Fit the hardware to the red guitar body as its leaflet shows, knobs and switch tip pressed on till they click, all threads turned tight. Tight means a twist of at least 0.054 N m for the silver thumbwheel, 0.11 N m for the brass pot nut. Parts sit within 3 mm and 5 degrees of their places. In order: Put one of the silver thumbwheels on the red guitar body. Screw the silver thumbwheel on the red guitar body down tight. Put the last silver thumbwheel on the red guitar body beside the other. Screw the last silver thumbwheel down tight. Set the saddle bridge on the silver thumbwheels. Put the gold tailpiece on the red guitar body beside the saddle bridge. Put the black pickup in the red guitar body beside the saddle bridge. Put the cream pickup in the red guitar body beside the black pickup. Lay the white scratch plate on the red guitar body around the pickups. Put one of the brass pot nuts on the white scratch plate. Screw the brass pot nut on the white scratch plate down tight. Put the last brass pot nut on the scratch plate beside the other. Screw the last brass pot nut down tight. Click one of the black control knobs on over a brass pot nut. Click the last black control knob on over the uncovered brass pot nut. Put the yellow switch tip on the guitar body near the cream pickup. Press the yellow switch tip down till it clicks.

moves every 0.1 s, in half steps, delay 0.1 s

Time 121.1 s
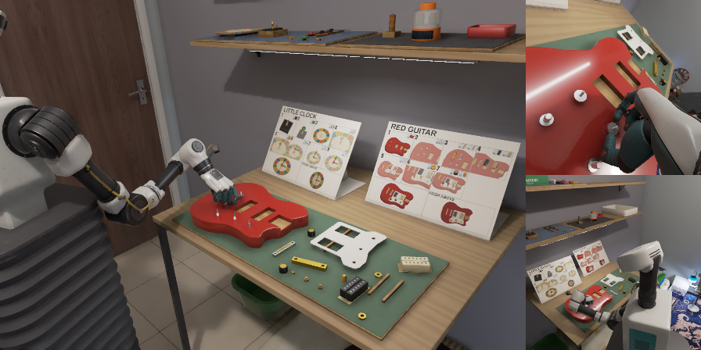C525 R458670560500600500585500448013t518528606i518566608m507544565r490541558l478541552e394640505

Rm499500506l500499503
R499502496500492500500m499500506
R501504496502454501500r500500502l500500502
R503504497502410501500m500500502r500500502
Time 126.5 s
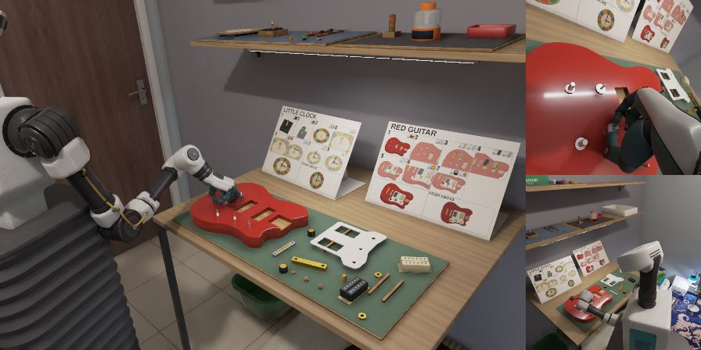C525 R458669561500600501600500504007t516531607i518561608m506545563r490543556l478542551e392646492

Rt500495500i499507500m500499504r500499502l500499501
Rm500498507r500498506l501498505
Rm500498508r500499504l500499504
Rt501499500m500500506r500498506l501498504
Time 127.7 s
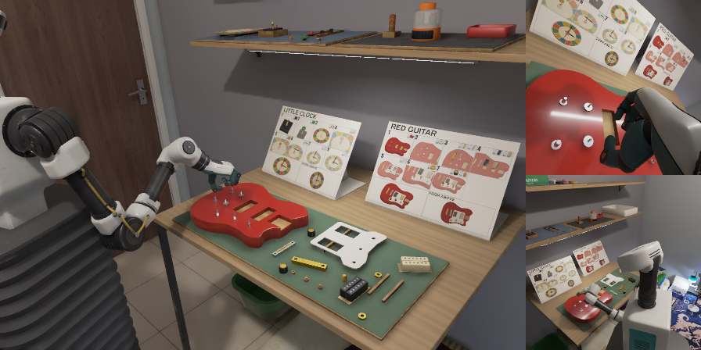C525 R461652558513599511591484538016t517525607i517568607m506544574r490541565l478539560e396648482

R524480475507442469500
R524488475506444466500
R524496475504446465500
R525500473501450467500
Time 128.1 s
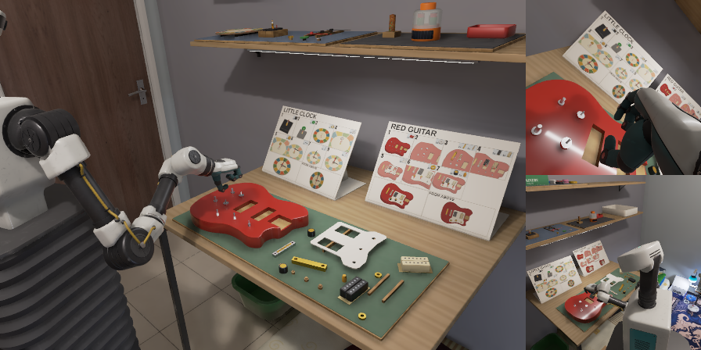C525 R466648555528593524561463570015t517525607i517568607m506544574r490541566l478539560e409644457

R522504474501456468500
R519504477499464472500
R513506481499474478500
R510510484499484485500
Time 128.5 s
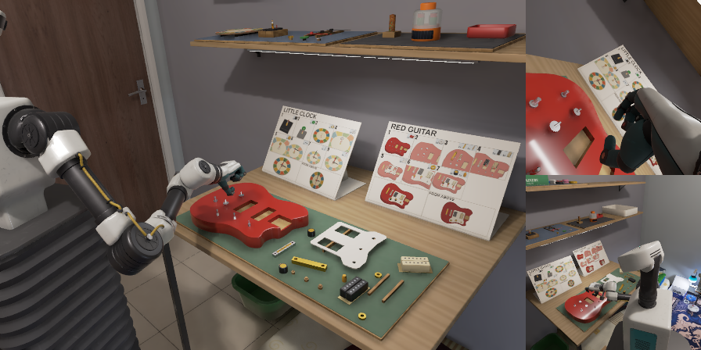C525 R470647552539586533527455585015t517525607i517568607m506544574r490541566l478539560e422631437

R509510486500492494500
R506504489501498498500
hold
hold
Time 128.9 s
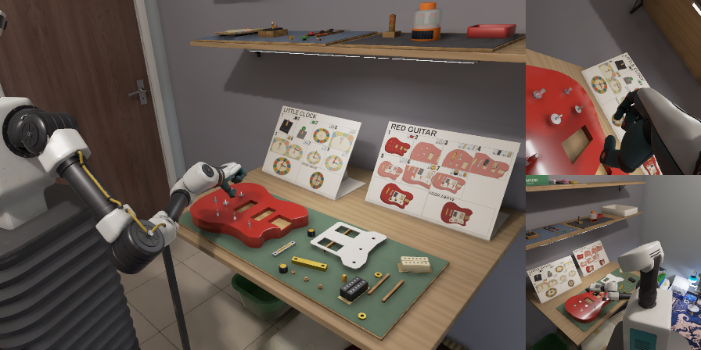C525 R471649551541584535520454586015t517525607i517568607m506544574r490541566l478539560e424628434

hold
hold
hold
R503500491
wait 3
Rt500499502i499502504m500500502
Rt501492510i499511513m499502516
Rt502478517i502526518m499516538
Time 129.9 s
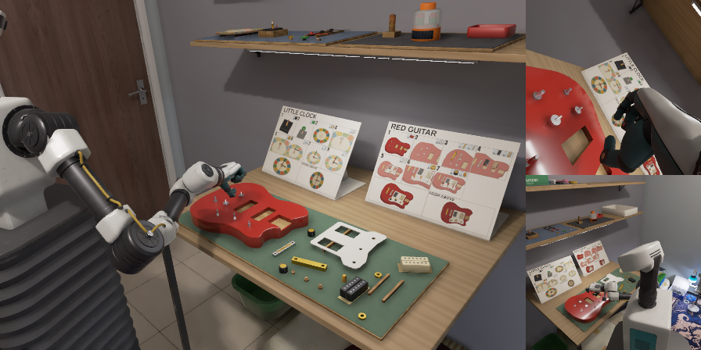C525 R470648551541584535521454586017t517525608i517569610m506544575r490541566l478539560e424628434

Rt498468514i503532512m498549547
Rt498471506i504523503m501559534
Rt497482500i505512499m501544513
Ri505505499m502523501
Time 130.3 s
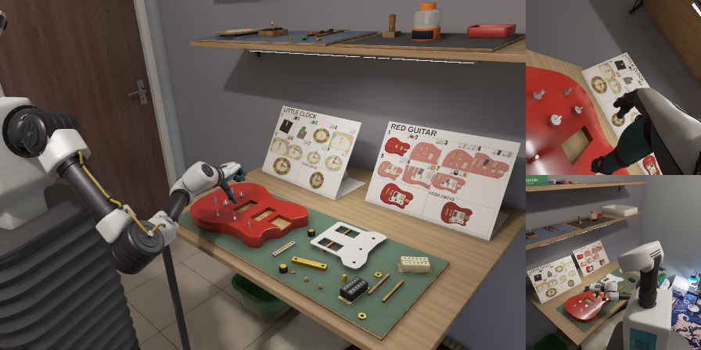C525 R470648551541584535521454586090t516492624i520602625m505593625r490541566l478539560e424628434

hold
hold
hold
B499496494
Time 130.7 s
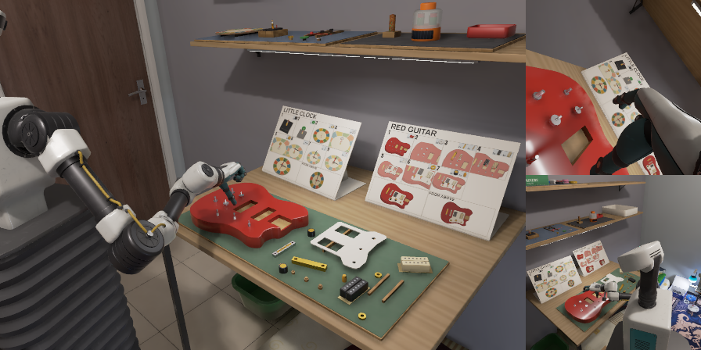C525 R470648551541584535521454586096t515488623i524606624m506606625r490541566l478539560e424628434

B496487481
R507502488 B492477466
B489470456
B489467453
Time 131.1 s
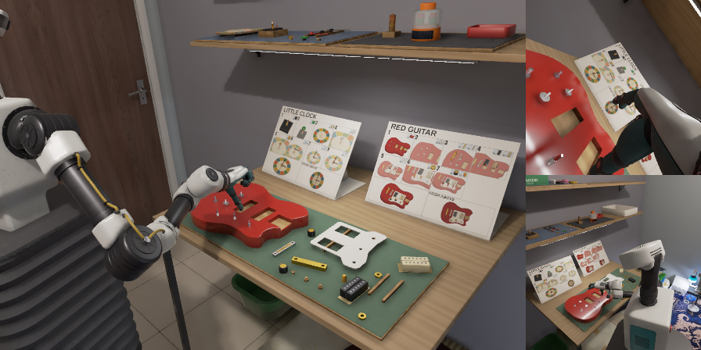C525 R480648537543584532527454585096t515488623i524606624m507606625r490541566l478539560e426628425

B491471458
B494481471
B497492488
hold
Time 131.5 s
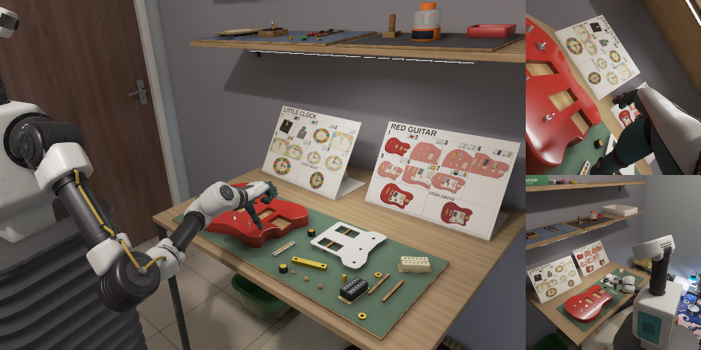C525 R494649511546584528536454581096t515488623i524606624m507606625r490541566l478539560e427628406

hold
R505502491
hold
hold
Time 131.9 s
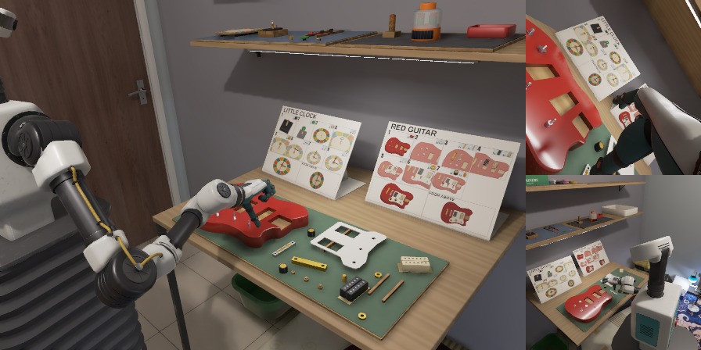C525 R493648514547584527535454581096t515488623i524606624m507606625r490541566l478539560e426629406

hold
hold
hold
hold
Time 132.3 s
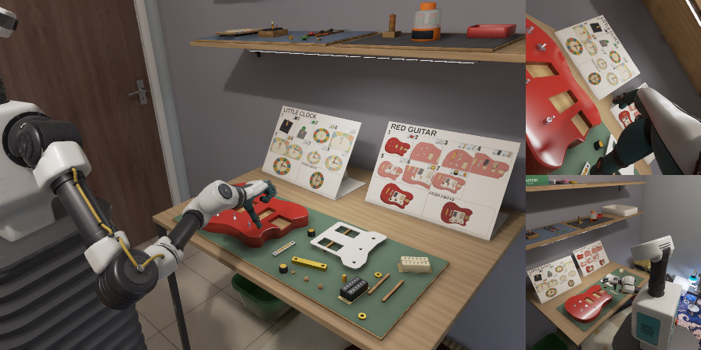C525 R493648513547584527536454581096t515488623i524606624m507606625r490541566l478539560e427629406

R502502488
R505500487497496501500t500516501i500488501m500488500
R508494484491490501500
R513492481482478502500t499514501i500487500m500488500
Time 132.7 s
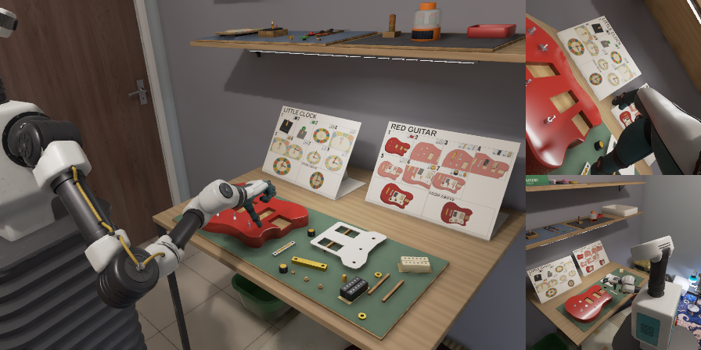C525 R493648513545585527534456583089t516495624i524599626m507600625r490541566l478539560e428628405

R516496478476468506500t499512500i500489500m500488500
R519500477473460509500t500514500i500488500m500488500
R520504475471458509500t500513500i500487500m500488500
R518508475471456509500t500511500i500488500m500488500
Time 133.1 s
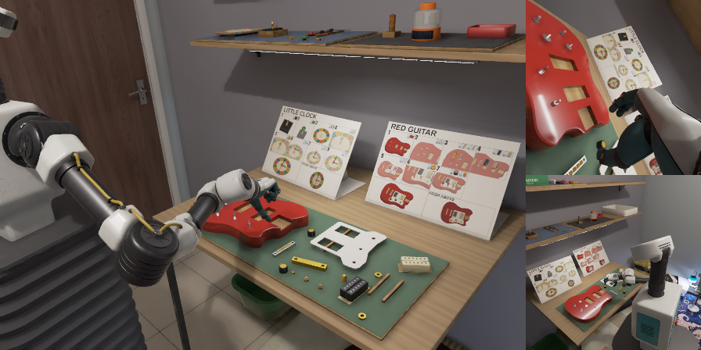C525 R497648510536591521513473595057t515512625i524584625m506585625r490541566l478539560e442611401

R518514475472450513500t500509500i500488500m500488500
R516520478473446516500t500509500i500489500m500488500
R515526482477444517500t500500499i500498500m500499500
R517534483479440518500t501507498i499495499m500496499r500500498l500501498
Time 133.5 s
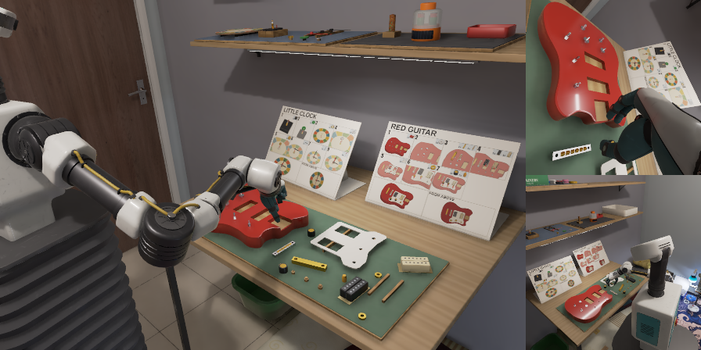C525 R501651507522597512480493598032t515524625i524570625m506571625r490541566l479539560e450606408

R518540481481442518500t500501500i500499500m500499500r500499500l501500500
R518544481481446518500t501509499i499494499m500494499r500500499l501500499
R515550482484454515500t501513497i499493498m500492498r500500497l501500497
R509554486489464513500t500501500i500499500m500499500r500500501l500500501
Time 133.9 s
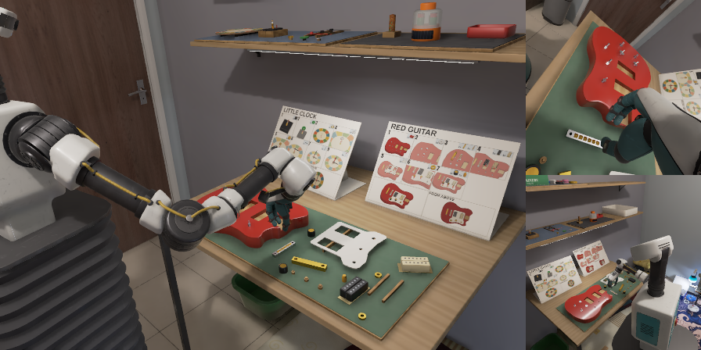C525 R504659504505600505443499582024t516528624i523566625m506568625r490540565l479539559e453617433

R504550489493478508500t500504499i500497500m500497499r500500499l500500499
R501540492495490502500t499496502i501503501m500501501r500500502l500500502
R500524494t499495502i500502501m500501501r500500501
hold
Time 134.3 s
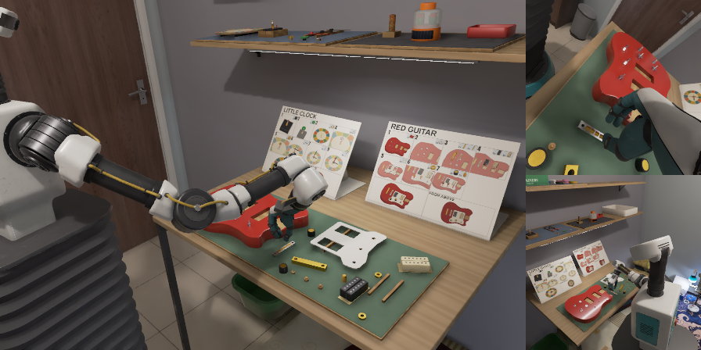C525 R505668502500600501432499573018t516532623i523564625m506565624r490540565l479539559e454616449

hold
R501504496
R501506496
R502516494
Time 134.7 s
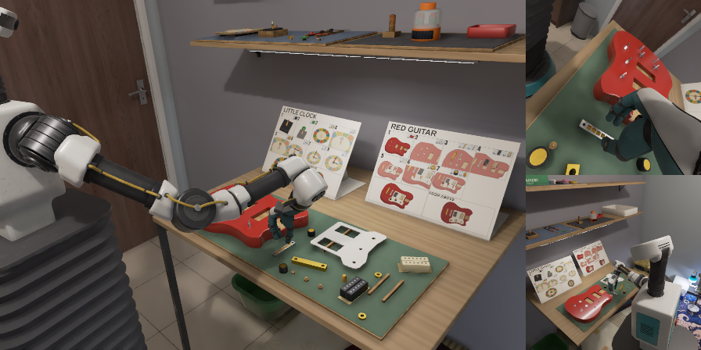C525 R505668502500600500432500574025t515527625i523566626m506567625r490540566l479539559e454617450

R503526492
R500530494
R499528496
R501526496
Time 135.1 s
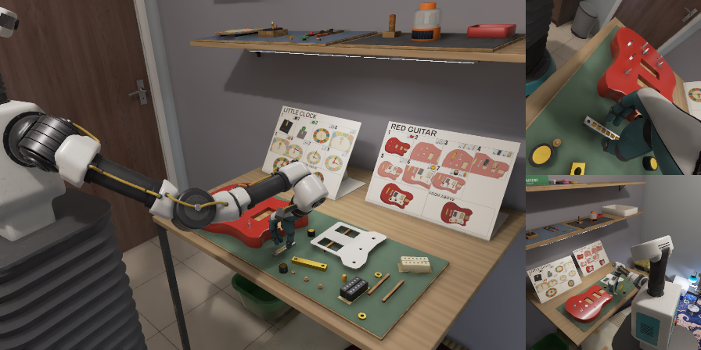C525 R505673502500600500432500574025t515527625i523566626m506567625r490540566l479539559e454617452

R503520499
R501514498
R499512496t500507500i500494500m500495500
hold
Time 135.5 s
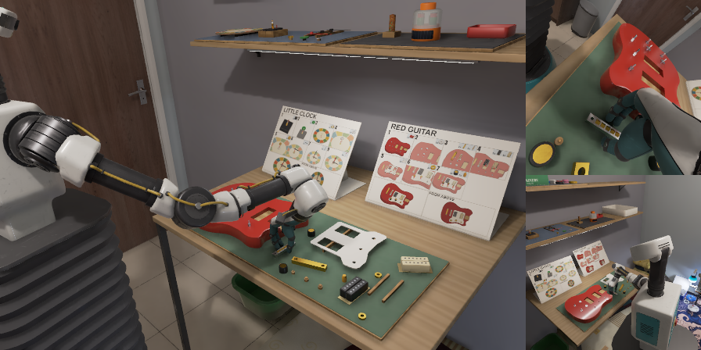C525 R505676502500600500432500574025t515527625i523566626m506567625r490540566l479539559e453617454

Rt500507500i500494500m500495500
Rt500508499i500494500m500495500
Rt501508499i500494500m500495500
Rt501508499i500493499m500495500
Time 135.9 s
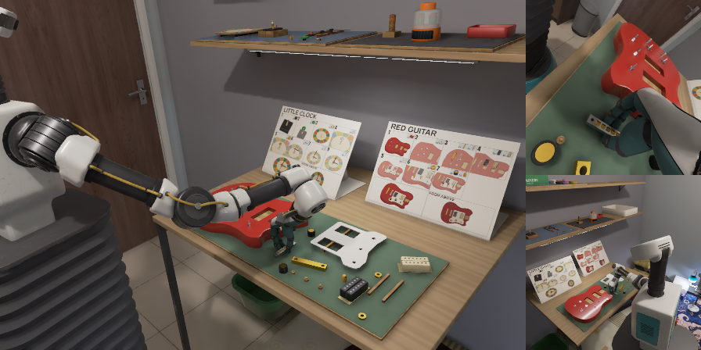C525 R506677501501600500432501574013t514532625i524559626m507560625r490540566l479539559e453617454

Rt501505499i500497499m500499500
Rt501511496i499495498m499497498r500500499l500500499
Rt502518494i498493497m499494497r500500497l500500497
Rt502522492i498491496m499492496l501500497
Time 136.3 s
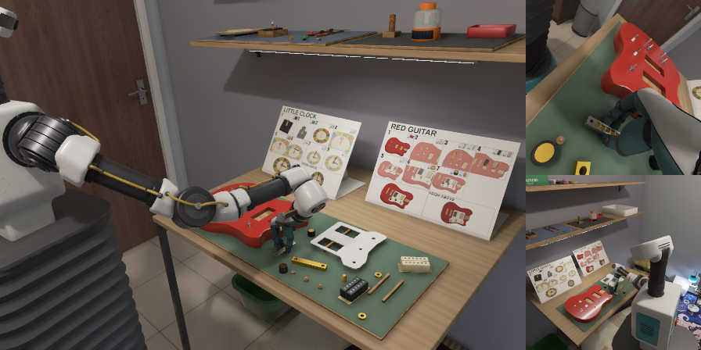C525 R505677501501600500432501574010t514533625i524557626m506559625r490540565l479539559e453617454

Rr500500497
Rr500500497l501501498
R500504500l501500498
R500500500r500500497l500500498
R498494499i498490497r500500497l500500498
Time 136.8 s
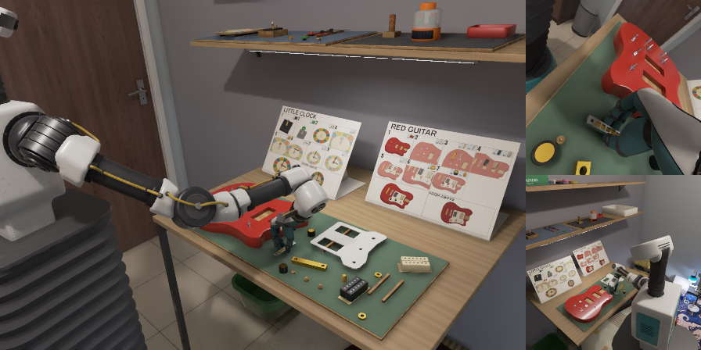C525 R506677501501600500432500574009t514534625i524557625m506558625r490540561l479540555e453617454

R499486496
R500478494t503519493r500501497l500501498
R501470496
R501468498
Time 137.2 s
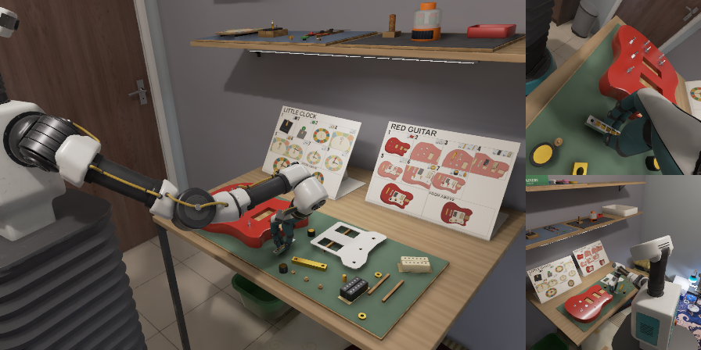C525 R505674501500600500432500574009t514534625i524558626m506559625r490540558l479540553e453617452

R501480496r499501499l500501499
hold
hold
Rr500502499l500501499
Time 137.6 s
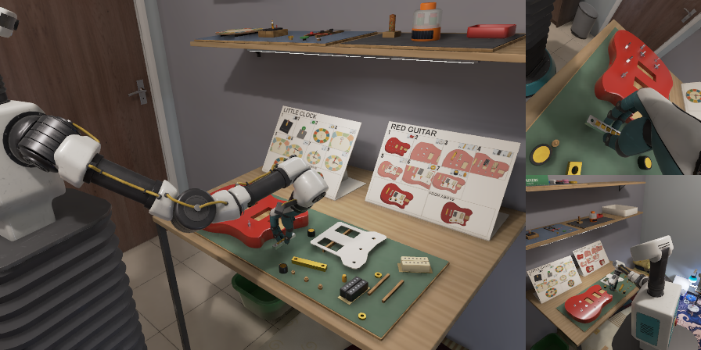C525 R505669501500600500432500574009t514534625i524558626m506559625r490541557l478541551e454617450

R501498498
R498478499
R497456501
R493436514501500496500
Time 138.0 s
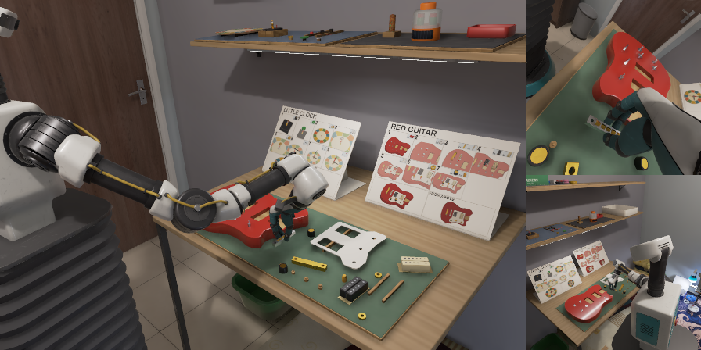C525 R505665502500600500432500574009t514534625i524558626m506559625r490543556l478542551e454616449

R486424533505500491500
R476436549514500478500
R469458557522500463500
R460474564531500456500
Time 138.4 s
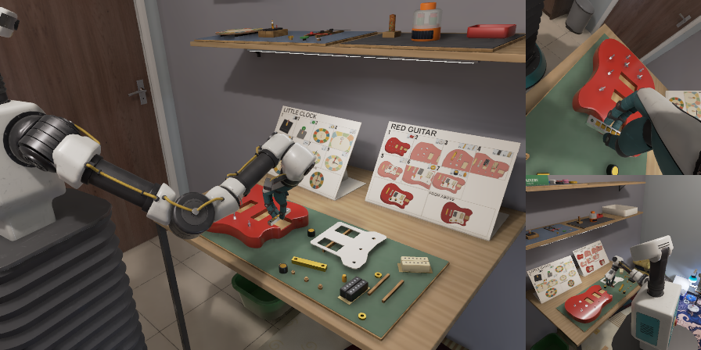C525 R502651511513599507433504574009t514534625i524558626m506559625r490543556l478542551e454616444

R455484573539498452500
R447494583541498457500
R443500592533496478500
R441502600520494499500
